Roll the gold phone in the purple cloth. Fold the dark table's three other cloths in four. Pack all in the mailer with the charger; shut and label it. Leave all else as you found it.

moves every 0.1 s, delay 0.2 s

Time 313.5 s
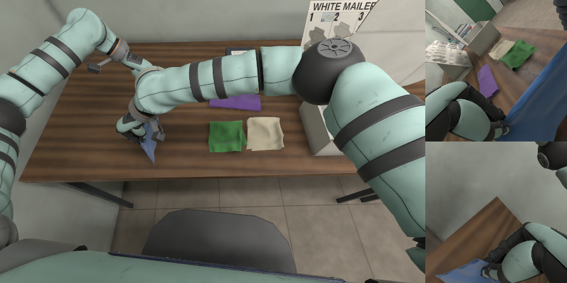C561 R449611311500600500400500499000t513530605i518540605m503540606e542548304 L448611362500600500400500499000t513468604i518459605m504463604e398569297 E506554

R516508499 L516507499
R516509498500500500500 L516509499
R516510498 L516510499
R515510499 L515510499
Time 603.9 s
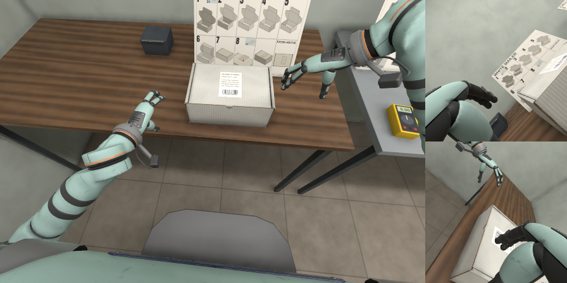C561 R558585331500600504407498537080t513493604i518586605m503585605e615580270 L457603330515578561482563424079t512507604i518415605m503414605e392607239 E506554

R509499493 L489494500e580544473
L494498498e551523485
R501499499
L499500500
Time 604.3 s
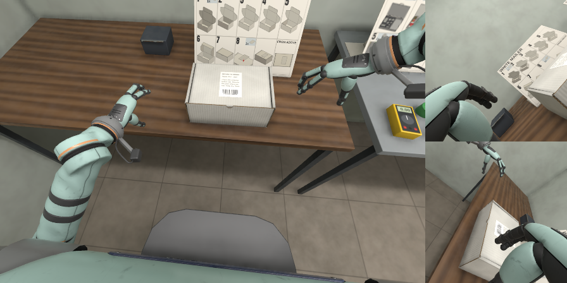C561 R564585327500600504409498541080t513493604i518586605m503585605e618579266 L450600331515579560482562423079t512507604i518415605m503414605e414619230 E506554

hold
hold
hold
R500499499
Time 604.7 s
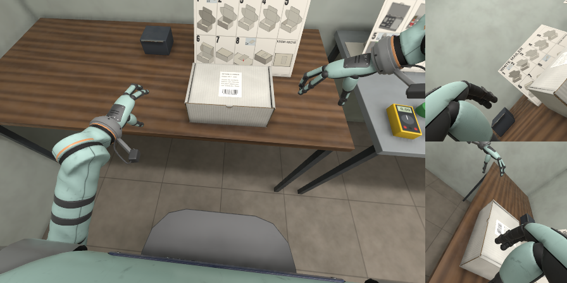C561 R564585327500600504409499541080t513493604i518586605m503585605e618579265 L450600331514579560483562423079t512507604i518415605m503414605e415619230 E506554

hold
hold
hold
hold
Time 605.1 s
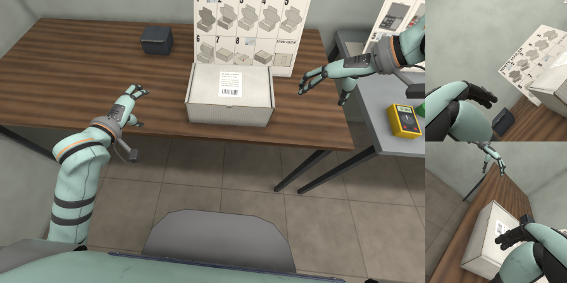C561 R564585327500600504409499541080t513493604i518586605m503585605e618579266 L450600331514579560483562423079t512507604i518415605m503414605e415619230 E506554

hold
hold
hold
hold
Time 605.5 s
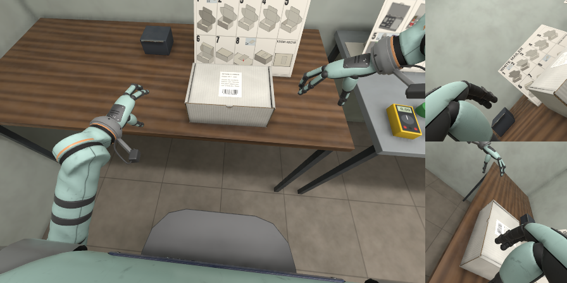C561 R564585327500600504409499541080t513493604i518586605m503585605e618579266 L450600331514579560483562423079t512507604i518415605m503414605e415619230 E506554

hold
hold
hold
hold
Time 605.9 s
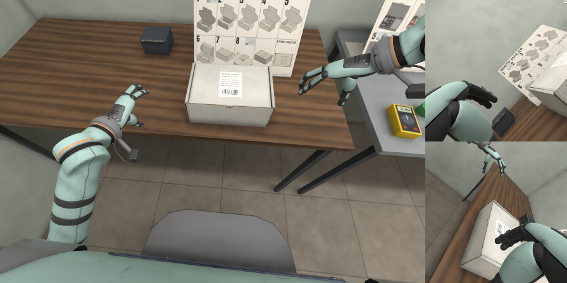C561 R564585327500600504409499541080t513493604i518586605m503585605e618579266 L450600331514579560483562423079t512507604i518415605m503414605e415619230 E506554

done
